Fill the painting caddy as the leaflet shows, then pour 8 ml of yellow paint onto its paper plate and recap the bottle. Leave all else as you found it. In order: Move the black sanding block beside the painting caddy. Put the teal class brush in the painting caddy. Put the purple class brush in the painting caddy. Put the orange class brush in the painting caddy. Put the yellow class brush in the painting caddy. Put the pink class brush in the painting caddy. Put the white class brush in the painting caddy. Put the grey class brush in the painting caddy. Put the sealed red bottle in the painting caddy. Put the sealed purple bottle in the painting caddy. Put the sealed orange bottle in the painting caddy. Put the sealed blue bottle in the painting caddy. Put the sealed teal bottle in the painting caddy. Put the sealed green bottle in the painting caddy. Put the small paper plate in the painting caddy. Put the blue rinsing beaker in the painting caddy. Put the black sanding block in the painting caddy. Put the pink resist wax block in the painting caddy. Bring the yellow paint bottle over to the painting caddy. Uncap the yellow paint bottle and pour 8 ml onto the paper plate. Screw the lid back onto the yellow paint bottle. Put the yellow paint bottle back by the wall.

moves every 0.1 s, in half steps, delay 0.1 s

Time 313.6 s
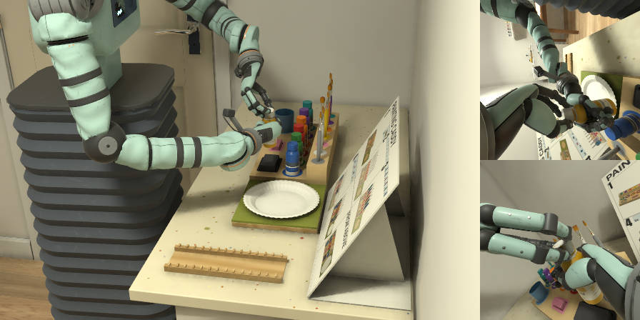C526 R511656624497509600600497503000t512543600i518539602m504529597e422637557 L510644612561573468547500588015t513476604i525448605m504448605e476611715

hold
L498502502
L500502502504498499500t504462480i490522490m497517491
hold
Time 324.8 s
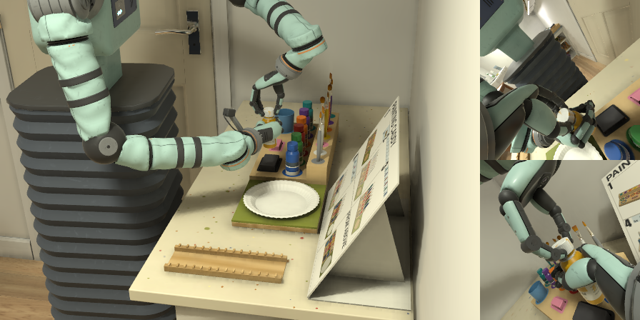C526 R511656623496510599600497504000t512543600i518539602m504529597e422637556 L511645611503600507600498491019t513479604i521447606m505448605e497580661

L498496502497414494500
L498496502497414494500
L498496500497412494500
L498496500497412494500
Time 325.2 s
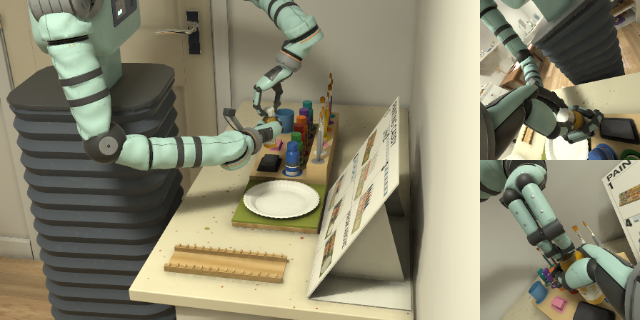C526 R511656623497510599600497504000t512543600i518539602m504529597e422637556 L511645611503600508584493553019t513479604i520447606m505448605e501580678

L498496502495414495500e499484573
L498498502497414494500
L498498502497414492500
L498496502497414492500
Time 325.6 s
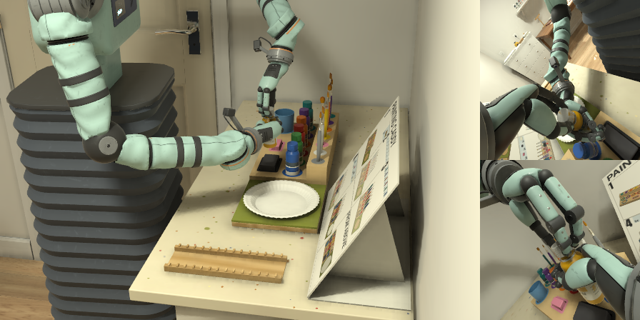C526 R511656624497511599600497504000t512543600i518539602m504529597e422637556 L511645611503600508533491594019t513479604i521447606m505448605e501576693

L496496501497414494500
L496498501497414494500
L496498501497414494500
L498496500499414492500
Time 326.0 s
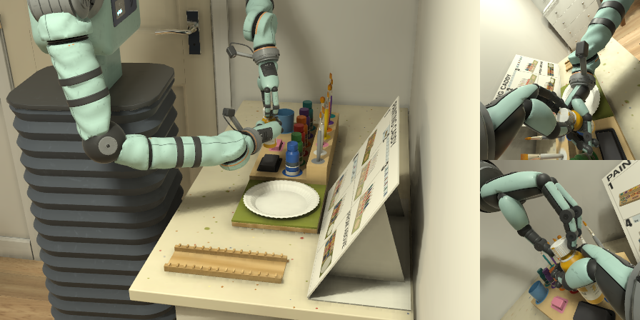C526 R511656623497510599600497504000t512543600i518539602m504529597e422637556 L511645611502600508469493595019t513479604i521447606m505447605e501570698

L498496500499412492500
L498496498497412492500
L498496498499414492500
L498496498501416492500
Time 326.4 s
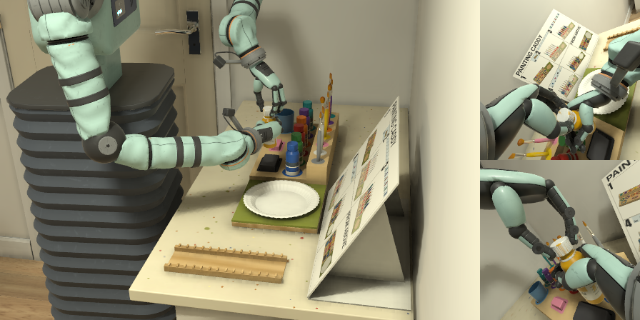C526 R511656623497511599600497503000t512543600i518539602m504529597e422637556 L512644612501600507417497556019t514479604i520447606m505447605e500580695

L496496499501424492500
L496496501501434494500e499514444
L498498500501448494500
L498496500501462496500t500485496i498510496m501507497
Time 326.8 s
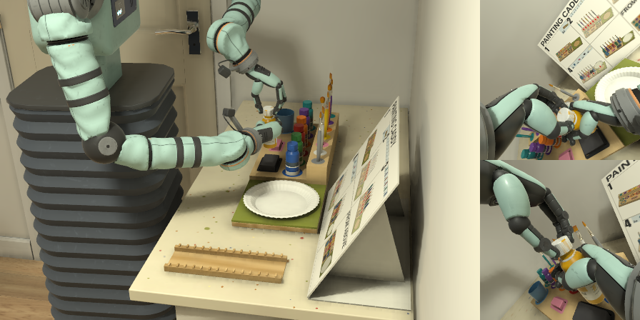C526 R511656623497510599600497503000t512543600i518539602m504529597e422637556 L512644612501600507400500505019t514479604i520446606m505447605e499585684

L498488498500476498500
L496480499500486498500
L496470501502494498500
L496464499
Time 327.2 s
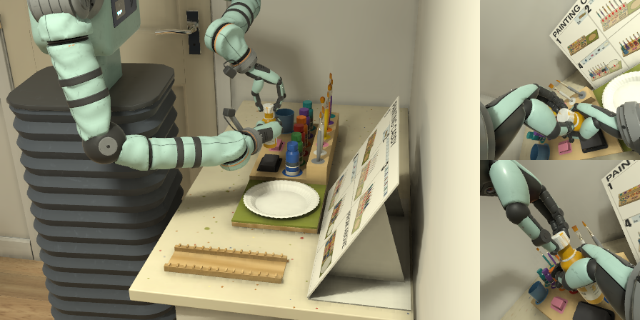C526 R511656623497510599600497503000t512543600i518539602m504529597e422637556 L511642611501600507401502488020t513479604i520447605m506447605e499585678

L498474498t501486496i498508498m499505498
Lt500488498i498506499m499504499
Lt500488497
Li499507498
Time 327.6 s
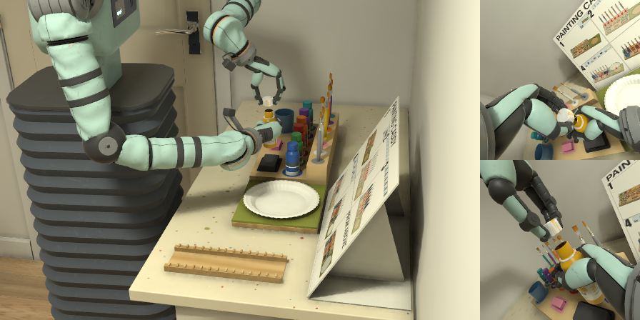C526 R511656623497510599600497504000t512543600i518539602m504529597e422637556 L511638611502600507401502488020t513479604i519446606m505447606e500582677

R499500496 Lm500505498
R505510477496498497500
R512520456491496493500
R515524448484494486500
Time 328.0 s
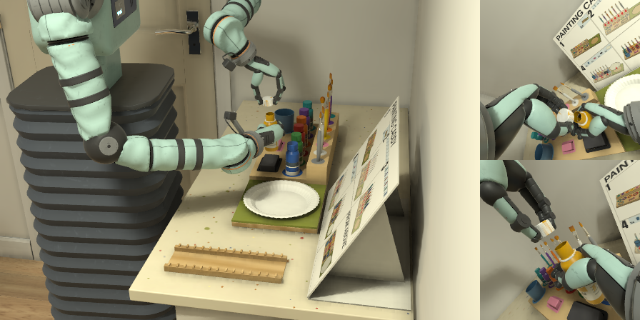C526 R512658620496513599600496505000t512543600i518539602m504529597e423637555 L511638611502600507401502488020t513479604i520446606m505447606e500582677

R515526446477492481500
R517524443475490477500
R517524443473490475500
R515524446473490477500
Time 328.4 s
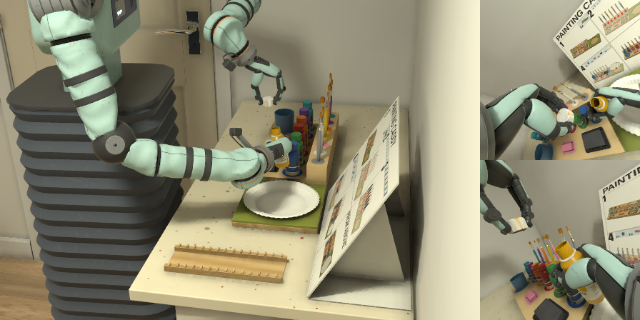C526 R516665607493529595598482513000t512543600i518539602m504529597e428635551 L511638611502600507401502488020t513479604i520446606m505447606e500582677

R515524448473488477500t506526482i498483490m500499501
R515524448473488477500
R515524446473490477500
R515524446473490475500
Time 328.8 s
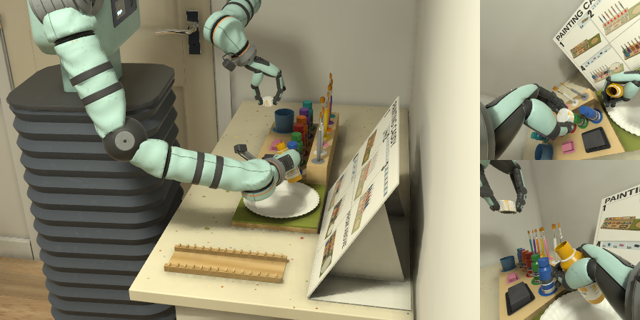C526 R520671594492549587592469526000t511544599i518540602m504530599e435632547 L511638611502600507401502488020t513479604i520446606m505447606e500582677

R516524450473490475500
R513520460473494475500
R511516472475496475500
R510512483476498473500
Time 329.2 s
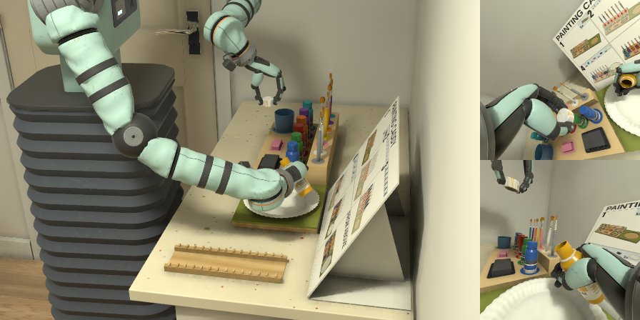C526 R523678584498567575583459538000t511544599i518540602m504530599e440629545 L511638611502600508401502488020t513479604i520446606m505447606e500582677

R509508491476500473500
R505506495479500477500
R504504498486500482500
R502502500493500489500
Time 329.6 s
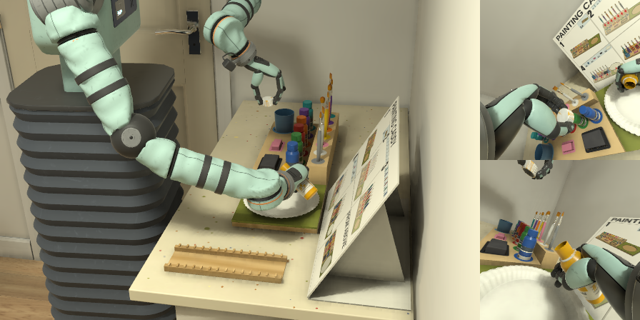C526 R526681581511577563574451546000t511544599i518540602m504530599e439629545 L511638611502600507401502488020t513479604i520446606m505447606e500582677

hold
hold
hold
hold
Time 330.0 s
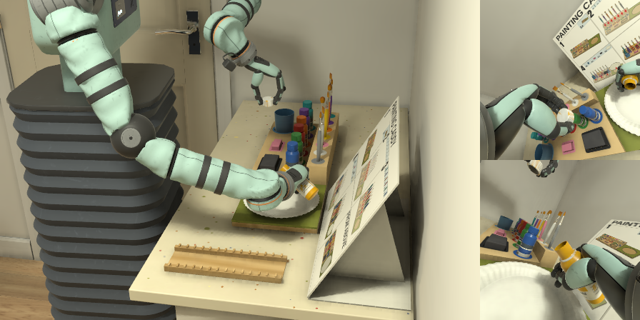C526 R526681581514578561573450547000t511544599i518540602m504530599e439629546 L511638611502600508401502488020t513479604i520446606m505447606e500582677

hold
R496494502
hold
hold
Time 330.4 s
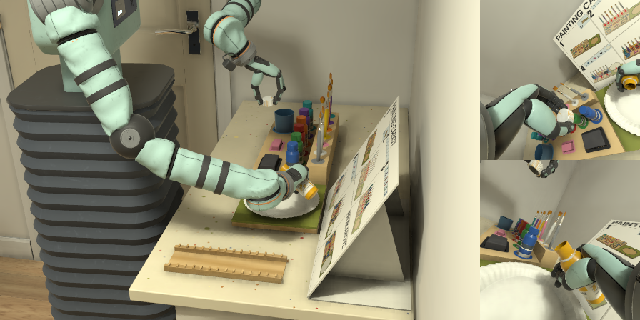C526 R526681581514578561573450547000t511544599i518540602m504530599e439629546 L511638611502600507401502488020t513479604i520446606m505447606e500582677

hold
hold
hold
hold
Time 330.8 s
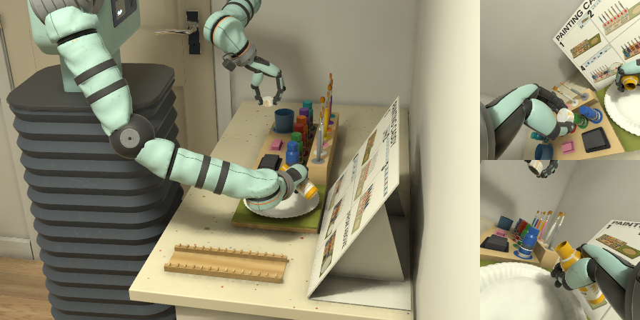C526 R526681581514578562573450547000t511544599i518540602m504530599e439630546 L511638611502600508401502488020t513479604i520446606m505447606e500582677

hold
hold
hold
hold
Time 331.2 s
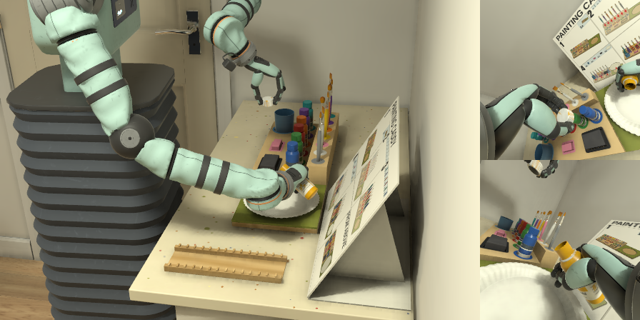C526 R526681581514578562573450547000t511544599i518540602m504530599e439630546 L511638611502600507401502488020t513479604i520446606m505447606e500582677

hold
hold
hold
hold
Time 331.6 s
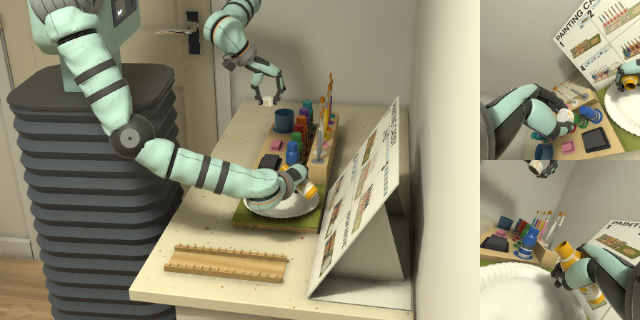C526 R526681581514578562573450547000t511544599i518540602m504530599e439630546 L511638611502600508401502488020t513479604i520446606m505447606e500582677

hold
hold
hold
hold
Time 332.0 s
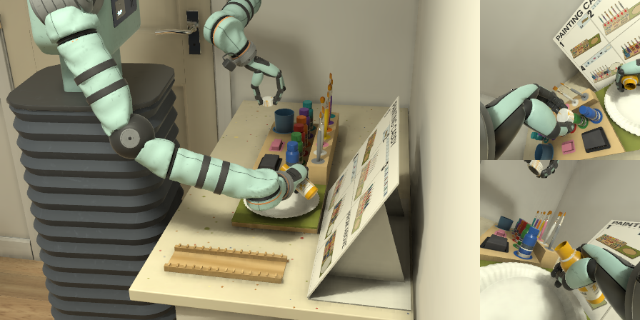C526 R526681581514578562573450547000t511544599i518540602m504530599e439630546 L511638611502600508401502488020t513479604i520446606m505447606e500582677

hold
hold
hold
hold
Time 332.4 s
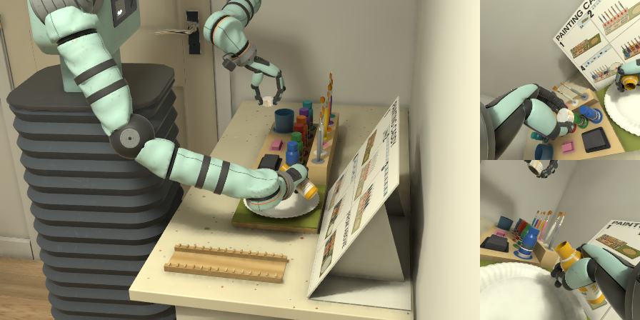C526 R526681581514578562573450547000t511544599i518540602m504530599e439630546 L511638611502600507401502488020t513479604i520446606m505447606e500582677

hold
hold
hold
hold
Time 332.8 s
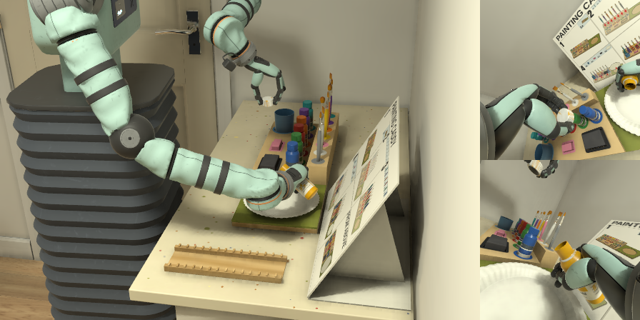C526 R526681581514578562573450547000t511544599i518540602m504530599e439630546 L511638611502600508401502488020t513479604i520446606m505447606e500582677

hold
hold
hold
R500498498493500493500
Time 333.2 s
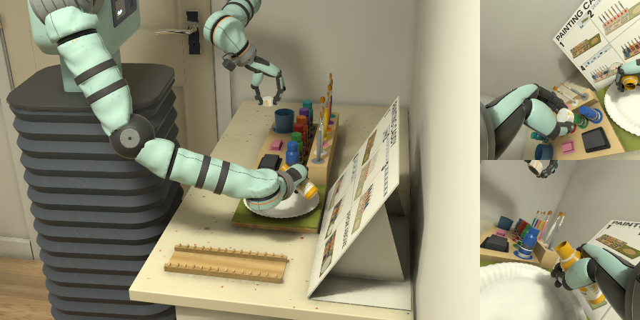C526 R526681581514578562573450547000t511544599i518540602m504530599e439630546 L511638611502600508401502488020t513479604i520446606m505447606e500582677

R502502498488500485500
R502502498488498483500
R502500498488498485500
R502498498493500491500
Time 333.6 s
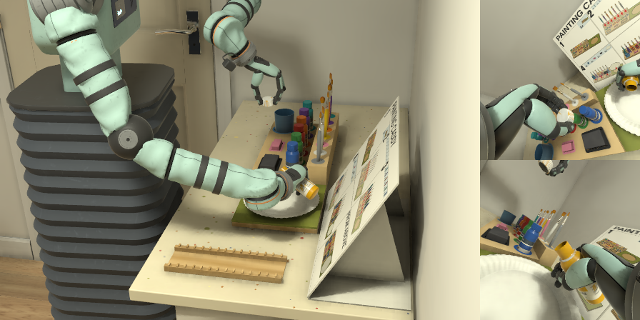C526 R527682580521580556567447552000t511544599i518540602m504530599e438630546 L511638611502600508401502488020t513479604i520446606m505447606e500582677

hold
R498498500
hold
hold
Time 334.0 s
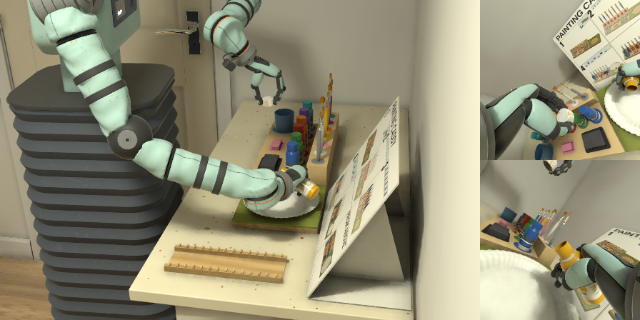C526 R527682580523581554566446552000t511544599i518540602m504530599e437630547 L511638611502600508401502488020t513479604i520446606m505447606e500582677

hold
hold
R498498500495500495500
R500498500493500491500
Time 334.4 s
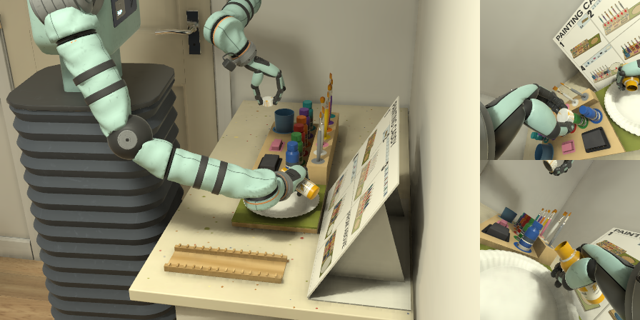C526 R527682580524581554566446553000t511544599i518540602m504530599e437630547 L511638611502600507401502488020t513479604i520446606m505447606e500582677

R500498500493500491500
R500498500493500491500
hold
hold
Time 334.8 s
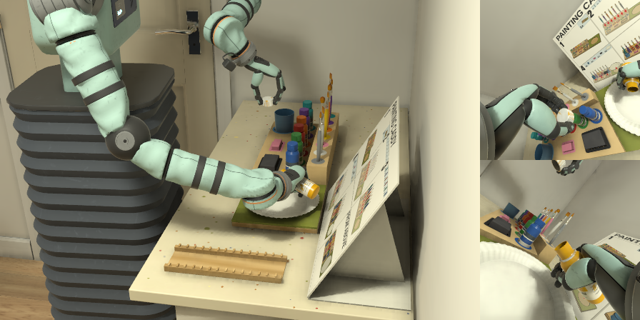C526 R528683579529582549562445556000t511544599i518540602m504530599e436631547 L511638611502600507401502488020t513479604i520446606m505447606e500582677

Lt499489497
hold
hold
R500498500495500495500
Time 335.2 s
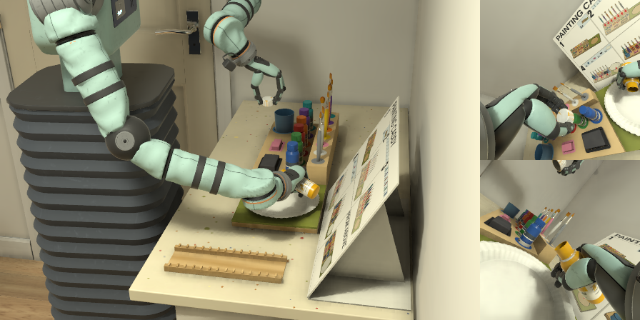C526 R528683579529582549562445556000t511544599i518540602m504530599e436631547 L511638611502600508401502488020t512479604i520447605m505447606e500582677

R500500500493500491500
R500498500
Lt502488498
hold
